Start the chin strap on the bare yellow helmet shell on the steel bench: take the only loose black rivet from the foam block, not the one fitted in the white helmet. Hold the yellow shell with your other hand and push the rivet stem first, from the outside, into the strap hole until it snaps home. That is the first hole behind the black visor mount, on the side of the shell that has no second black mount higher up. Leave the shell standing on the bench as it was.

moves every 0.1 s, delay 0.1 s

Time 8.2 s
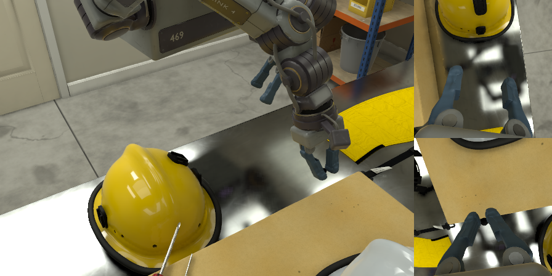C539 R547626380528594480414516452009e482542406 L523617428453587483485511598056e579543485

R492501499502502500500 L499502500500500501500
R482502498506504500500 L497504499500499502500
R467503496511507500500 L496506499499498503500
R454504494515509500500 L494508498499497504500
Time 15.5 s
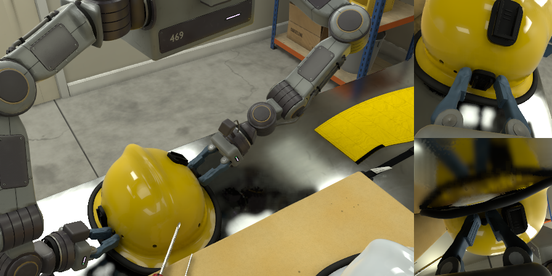C539 R452665379564546561431500572009e418589389 L490660414423542452447500585033e575603469

R499503500491500510500
R499502500490500510500
R499501500493500508500
hold
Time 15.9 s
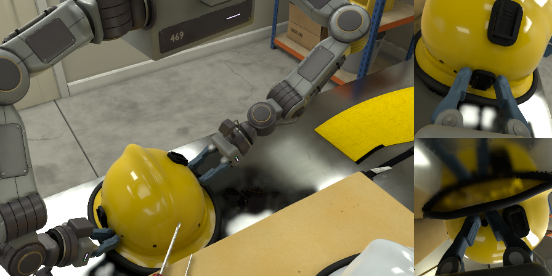C539 R452666379559558556431500572008e416585390 L490660414423542452447500585033e575603469

R500501500498500502500
R500500500499500501497
hold
hold
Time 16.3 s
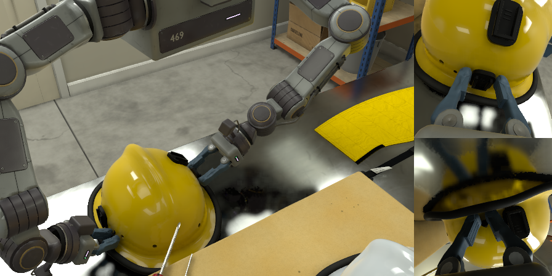C539 R452666379557561555431500572008e415584390 L490660414423542452447500585033e575603469

hold
hold
hold
hold
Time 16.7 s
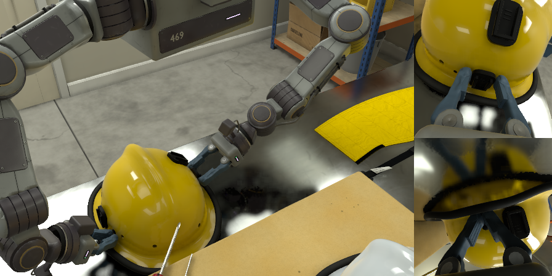C539 R452666379557561555431500572000e415583390 L490660414423542452447500585033e575603469

R500501500497500503500
R500501499493500506500
R500502499491500509500
R499502499490500510500
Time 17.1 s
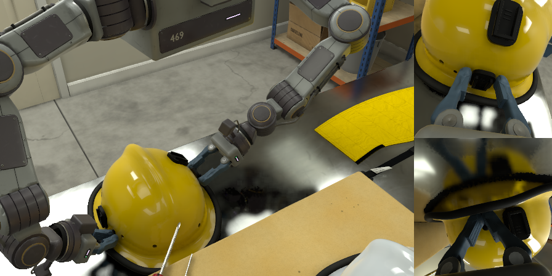C539 R452667379554566551431500573000e413582391 L490660414423542452447500585033e575603469

R499501500493500508507
hold
hold
hold
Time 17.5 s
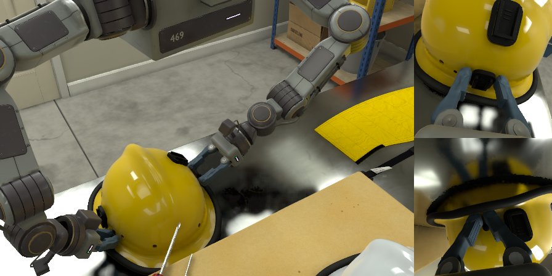C539 R452667378550573547431500573004e411581393 L490660414423542452447500585033e575603469

R499501501500500500497
R500501500500500500503
R500501500500500500497
hold
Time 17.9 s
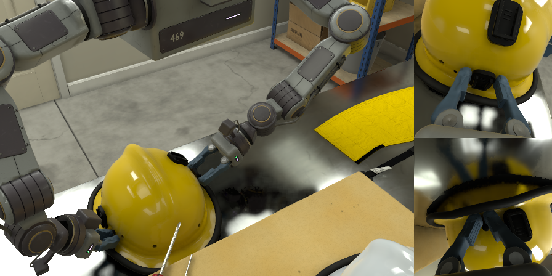C539 R451667378550573547431500573003e411581393 L490660414423542452447500585033e575603469

R500500500 L500500500500500500500
R500500500500500500505
hold
hold
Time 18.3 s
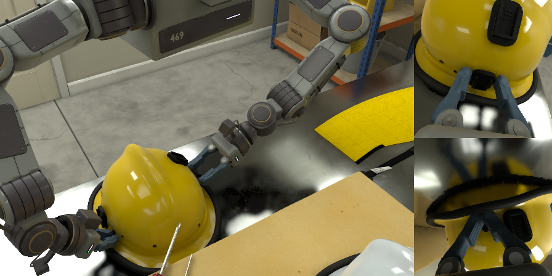C539 R451667378549573547431500573000e411581393 L490660414423542452447500585033e575603469

hold
R500500500500500500495
hold
hold
R498500499
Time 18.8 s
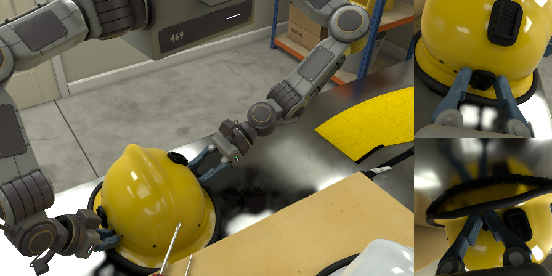C539 R451667378549573547431500573001e411581393 L490660414423542452447500585033e575603469

R497499499
R496497498
R497495498
R498494499
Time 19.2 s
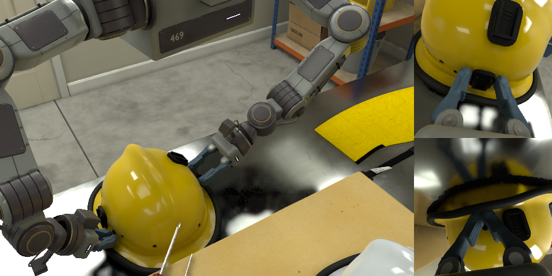C539 R451666378549573547431500573000e411581393 L490660414423542452447500585033e575603469

R500494500
R502496502
R504498503
R505499505
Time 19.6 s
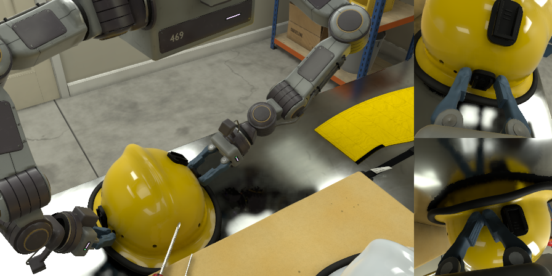C539 R451665378549573547431500573000e410580393 L490660414423542452447500585033e575603469

R506500506
R507501506
R508501507
hold
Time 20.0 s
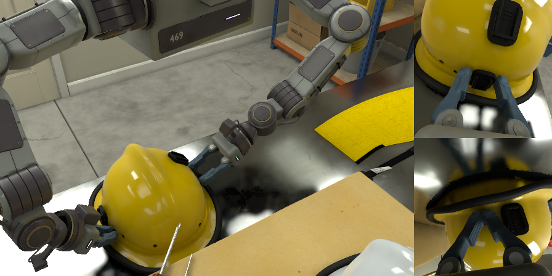C539 R451664379549574546431500573000e409580394 L491660414423542452447500585033e576603469

hold
R503501502
R499500499
R495500496
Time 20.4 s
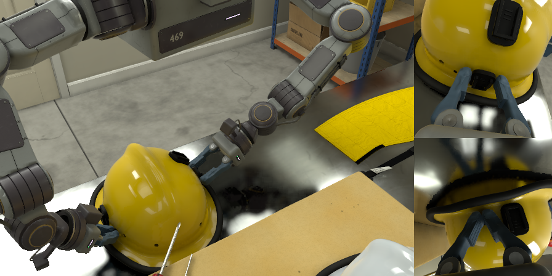C539 R452664379549573547431500573000e410580394 L491660415423542452447500585033e576603469

R492499493
R491499492 L497500498
hold
hold
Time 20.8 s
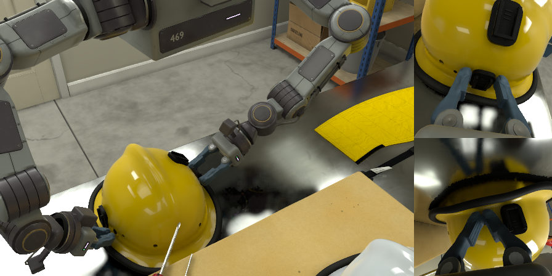C539 R450664377550573547431500572000e410580393 L491660414423542452447500585033e576603469

hold
hold
R498497498 L499500499500500500527
R496494497500500500540
R493490494500500500540
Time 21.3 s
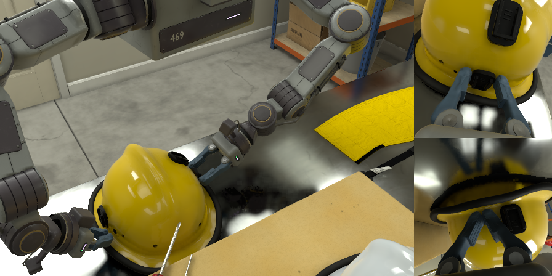C539 R449664377549573547431500572000e411580393 L491660414423542452447500585033e575603469

R490486491500500500540 L500499500
R487481488500500500540 L507496505
R486478487500500500540 L515491510500500500525
R486478487500500500540 L524481515
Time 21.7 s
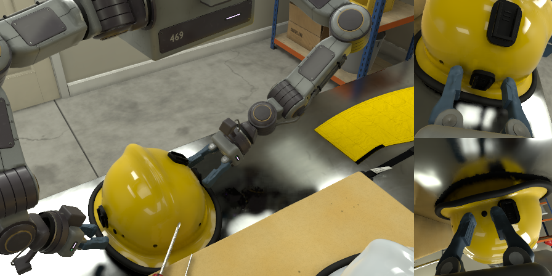C539 R446659374550573547431500573026e411579393 L491659415423542452447500585060e576603469

R487480488500500500540 L529471518
R489484490500500500532 L527468517
R492488493 L521470514
R495492496 L512480509
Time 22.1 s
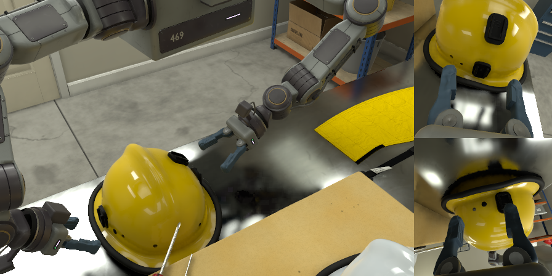C539 R442653370550573546431501573062e412576393 L500651420423542452447500585072e584596474

hold
hold
hold
L500499500
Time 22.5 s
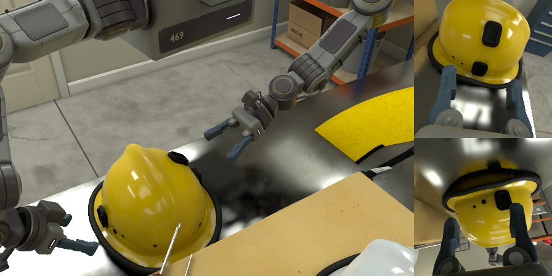C539 R441652370550573547431500573072e413575392 L502647421423542452447500585072e587592477

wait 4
R500500501
hold
hold
hold
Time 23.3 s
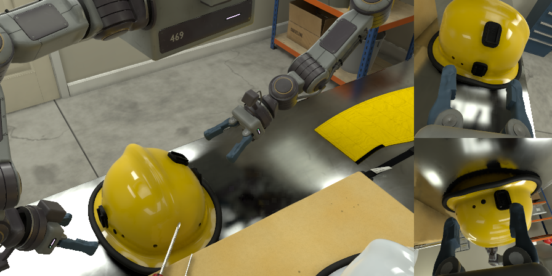C539 R441652370550573547431500573072e413575392 L502647421423542452447500585072e587591477

hold
hold
hold
hold
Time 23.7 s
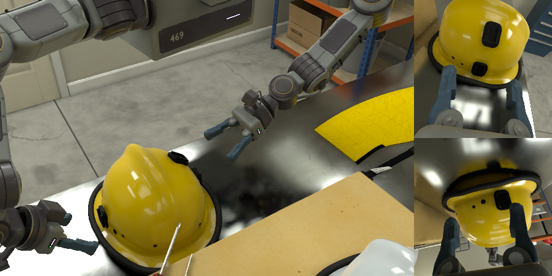C539 R441652370550573547431500573072e412575392 L502647421423542452447500585072e587591477

hold
hold
hold
hold
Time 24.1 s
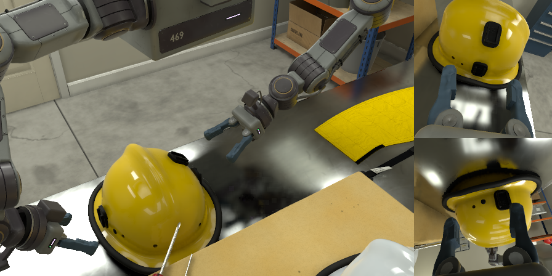C539 R441652370550573547431500573072e412575392 L502647421423542452447500585072e587591477

done
